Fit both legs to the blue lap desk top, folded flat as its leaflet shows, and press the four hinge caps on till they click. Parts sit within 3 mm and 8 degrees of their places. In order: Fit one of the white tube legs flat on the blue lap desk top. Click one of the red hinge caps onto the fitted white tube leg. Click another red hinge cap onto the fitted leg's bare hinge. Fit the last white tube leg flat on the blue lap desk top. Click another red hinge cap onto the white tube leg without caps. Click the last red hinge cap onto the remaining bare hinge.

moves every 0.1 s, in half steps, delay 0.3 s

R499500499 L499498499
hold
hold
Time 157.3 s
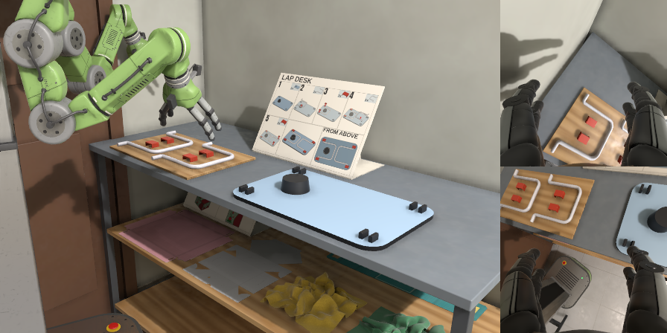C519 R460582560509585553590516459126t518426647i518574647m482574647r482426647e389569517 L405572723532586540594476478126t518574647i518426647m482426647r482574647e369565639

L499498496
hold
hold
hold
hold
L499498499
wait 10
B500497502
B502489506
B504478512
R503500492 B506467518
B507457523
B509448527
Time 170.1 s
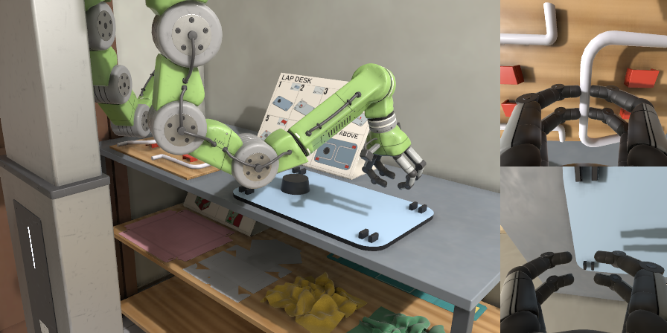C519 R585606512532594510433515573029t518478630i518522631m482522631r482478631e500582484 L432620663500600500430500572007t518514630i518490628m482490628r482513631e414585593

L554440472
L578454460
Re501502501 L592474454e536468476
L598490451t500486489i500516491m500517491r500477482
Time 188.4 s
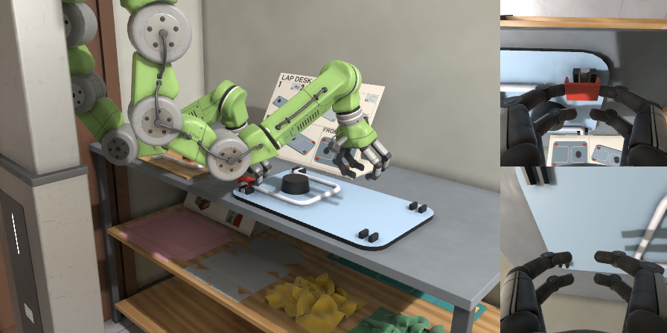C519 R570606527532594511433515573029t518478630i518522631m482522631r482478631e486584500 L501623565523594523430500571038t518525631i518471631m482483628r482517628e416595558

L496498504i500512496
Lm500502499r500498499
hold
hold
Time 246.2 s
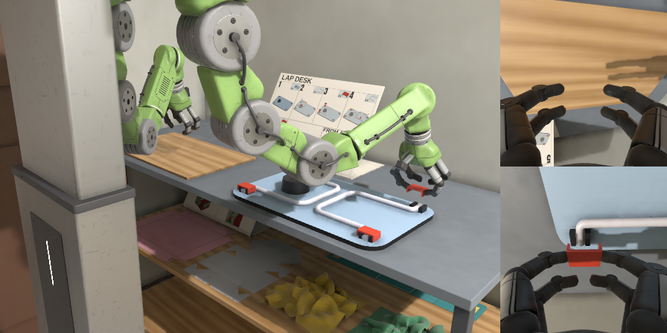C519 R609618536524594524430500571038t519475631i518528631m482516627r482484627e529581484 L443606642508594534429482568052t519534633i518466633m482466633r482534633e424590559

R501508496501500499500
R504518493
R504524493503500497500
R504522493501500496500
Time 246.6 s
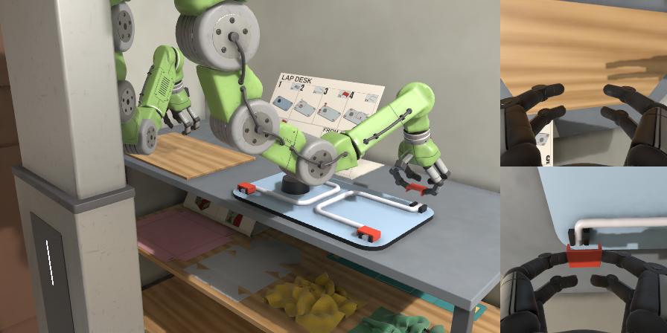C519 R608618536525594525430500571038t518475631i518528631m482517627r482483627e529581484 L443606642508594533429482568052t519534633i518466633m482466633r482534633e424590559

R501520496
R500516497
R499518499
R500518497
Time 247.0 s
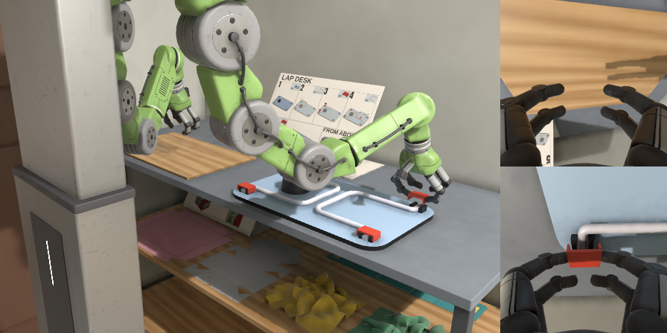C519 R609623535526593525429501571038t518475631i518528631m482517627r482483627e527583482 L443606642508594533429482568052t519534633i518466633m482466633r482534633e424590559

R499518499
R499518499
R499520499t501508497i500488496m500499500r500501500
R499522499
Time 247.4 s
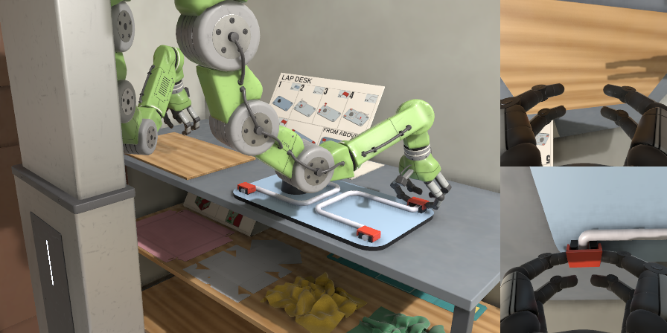C519 R610627535527593525430501571038t518475631i518528631m482517627r482483627e527584482 L443606642508594533429482568052t519534633i518466633m482466633r482534633e424590559

R497524497t500509497i500487496m500497499r500502499
Ri500486497r500503499
R496514499t500510497
R496504499
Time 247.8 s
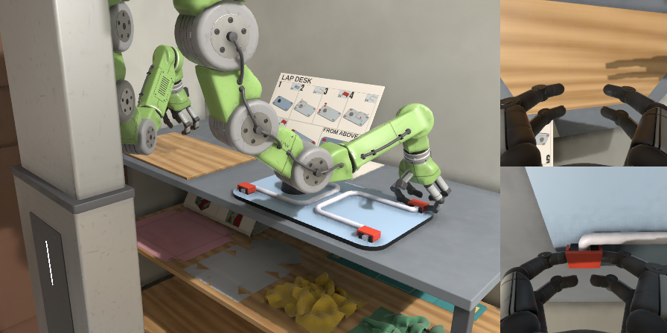C519 R610629535527593525429501571037t519475630i518528629m482516627r482484627e527584482 L443606642508594533429482568052t519534633i518466633m482466633r482534633e424590559

R496496499
R497488497t500509497i500487497r500499500
R499488499t500509497i500488497m500501501r500498501
Rt500508497i500489496m500503501r500497501
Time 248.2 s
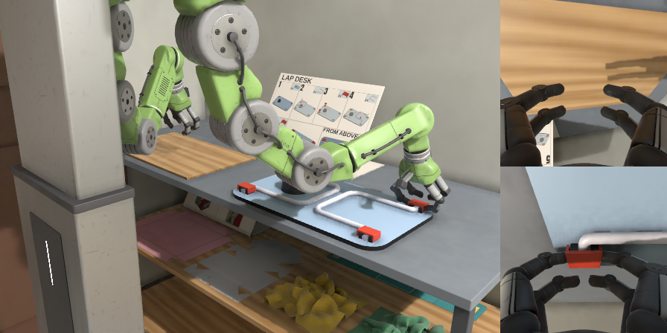C519 R610628535526593525429501571037t519474630i518528630m482514627r482487626e527584482 L443607642508594533429482568052t519534633i518466633m482466633r482534633e424590559

Rt500507497i500491497m500504502r500496502
Rt500506497i500492497m500504501r500496501
Rt500505498i500494498
R499498499t500502499i500498499m500499499r500501499
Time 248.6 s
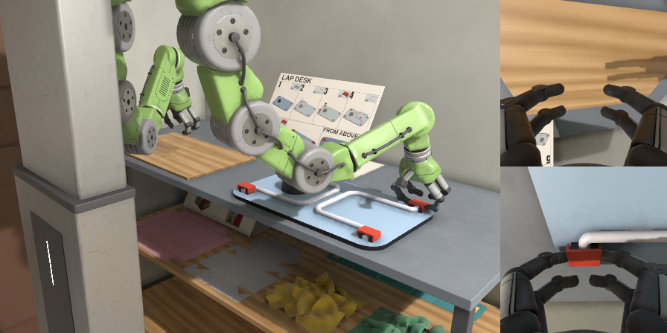C519 R610628535526593525429501571038t519474631i518528631m482516628r482484627e527584482 L443606642508594533429482568052t519534633i518466633m482466633r482534633e424590559

R499500499t500499500i500500499
Ri500501500m500499500r500501500
Rt500498500i500501500m500501500r500499500
Rt500498499i500502500m500502500r500498500
Rt500495499i500506503m500508501r500492501
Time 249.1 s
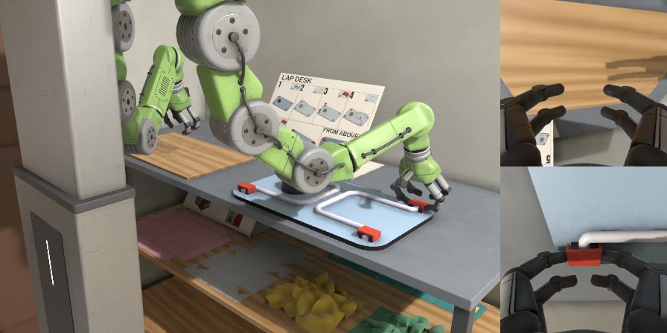C519 R610628535527593526429501571042t519472632i518530631m482517628r482483627e527584482 L443606642508594533429482568052t519534633i518466633m482466633r482534633e424590559

Rt500492502i500510509m500514505r500486505
Rt500495502i500506507m500513505r500487505
R497500497i500501502m500509504r500490504
Ri500498498
Ri500498497m500502501
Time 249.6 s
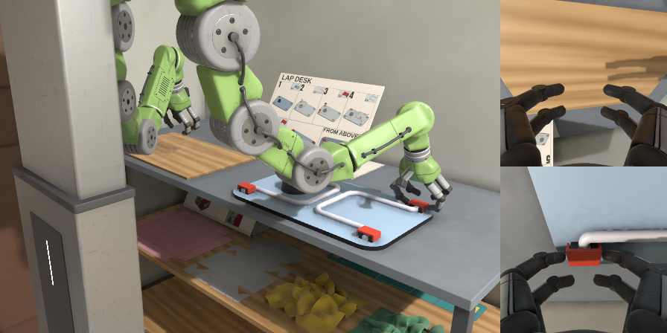C519 R610628535527593525430501571056t519466632i518538637m482527631r482473630e527584482 L443606642508594533429482568052t519534633i518466633m482466633r482534633e424590559

R500502497t499501500
Rm500501500
Ri500499498
R499490499i500498498
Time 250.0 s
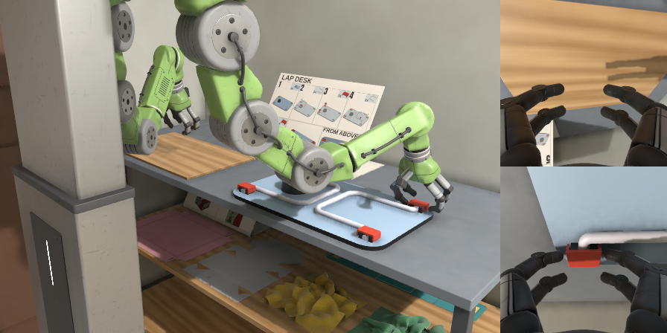C519 R610628535527593525430501571054t519465633i518536636m482533633r482467633e527584482 L443606642508594533429482568052t519534633i518466633m482466633r482534633e424590559

R499476499
R497458497
R493438493
R482426481
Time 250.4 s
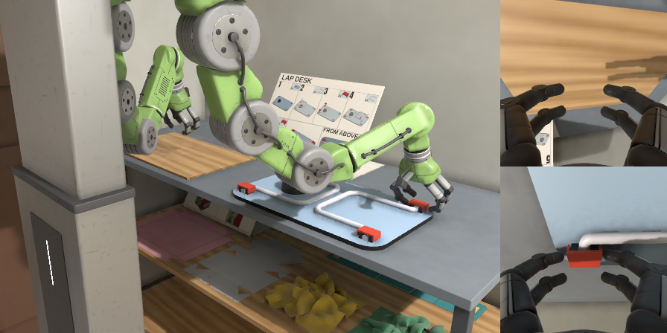C519 R610627535527593525430501571052t518466633i518534634m482534633r482466633e527584482 L443606642508594533429482568052t519534633i518466633m482466633r482534633e424590559

R468424467
R458432457
R455446454
R458462460
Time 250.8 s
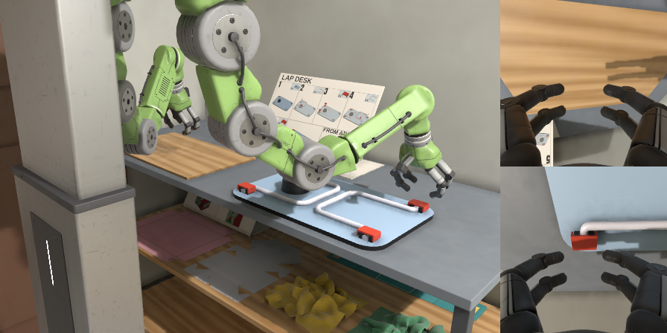C519 R607614532527593526430501571052t518466633i518534633m482534633r482466633e526583481 L443607642508594533429482568052t519534633i518466633m482466633r482534633e424590559

R469478471
R483488483
hold
R497498497
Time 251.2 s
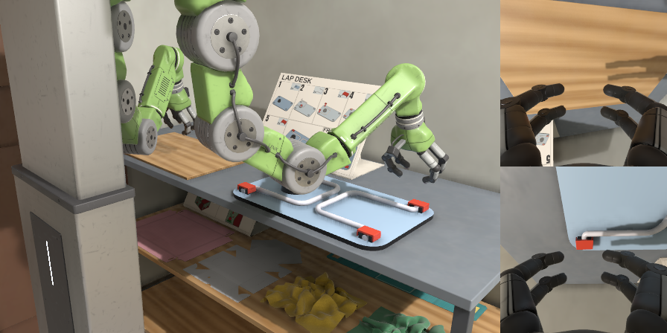C519 R598604524527593526430501571052t518466633i518534633m482534633r482466633e521583477 L443606642508594533429482568052t519534633i518466633m482466633r482534633e424590559

hold
hold
hold
hold
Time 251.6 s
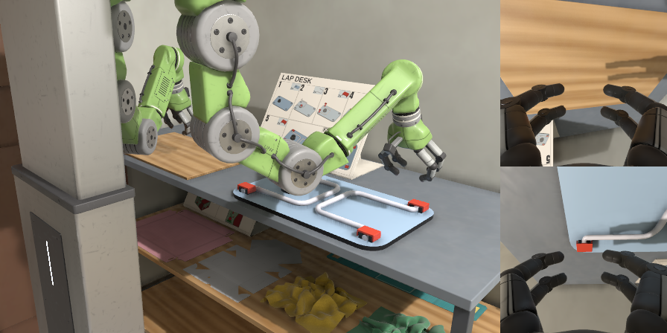C519 R597603522527593525430501571052t518466633i518534633m482534633r482466633e521583477 L443606642508594533429482568052t519534633i518466633m482466633r482534633e424590559

hold
hold
hold
hold
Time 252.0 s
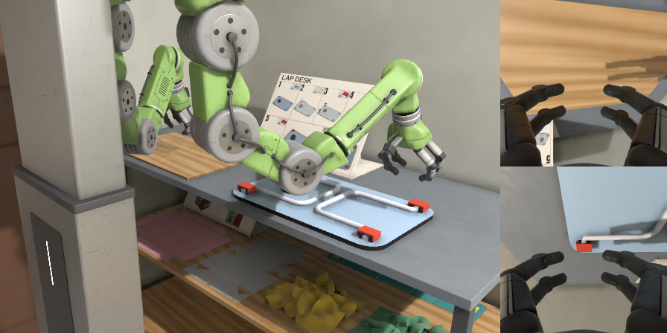C519 R597603522527593525430501571052t518466633i518534633m482534633r482466633e521583477 L443606642508594533429482568052t519534633i518466633m482466633r482534633e424590559

hold
hold
hold
hold
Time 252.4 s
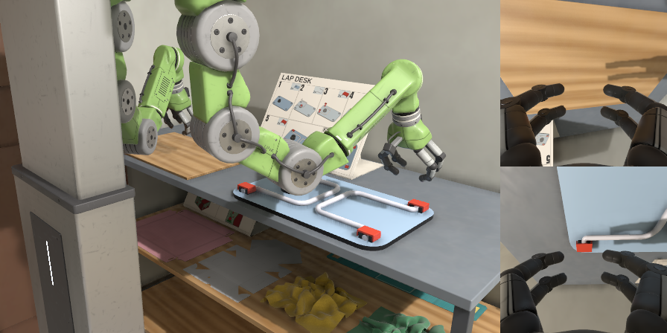C519 R597603522527593525430501571052t518466633i518534633m482534633r482466633e521583477 L443606642508594533429482568052t519534633i518466633m482466633r482534633e424590559

done
